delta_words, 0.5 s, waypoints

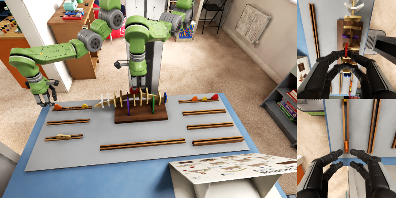R -486 616 532, 0 100 0, 11 0 -99, 17, tips 18 -17 147, 18 17 147, -18 16 147, -18 -17 147. L -31 479 516, 0 100 1, -15 -1 99, 0, tips 18 6 146, 18 -9 146, -18 -6 145, -18 4 145. Base. Camera 698, 3 74 68, 100 -4 0

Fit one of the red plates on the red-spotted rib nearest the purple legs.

R right 0 tipaway 0 open 1t500500500i500500500m500500499r500500500 L down 13 away 1 tipaway 0t500474483i500539473m500534476r500465474 B500500500
